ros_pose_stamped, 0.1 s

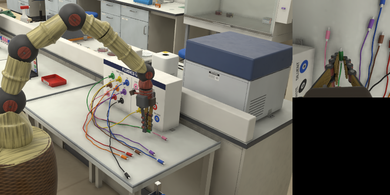R 588 -232 55, 2 -5 -100, -98 -21 -1, 12. Base. Camera -499 -1369 889, 63 67 -39, 74 -67 4
pose: {position: {x: 0.5881, y: -0.2324, z: 0.0548}, orientation: {x: 0.778, y: -0.628, z: 0.025, w: 0.015}}
gripper: {position: 0.0121}
base: {forward: 0.0000, left: 0.0000, turn_left: 0.000}

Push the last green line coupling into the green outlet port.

pose: {position: {x: 0.5929, y: -0.2008, z: 0.0774}, orientation: {x: 0.851, y: -0.524, z: 0.024, w: 0.016}}
gripper: {position: 0.0004}
base: {forward: 0.0000, left: 0.0002, turn_left: 0.000}
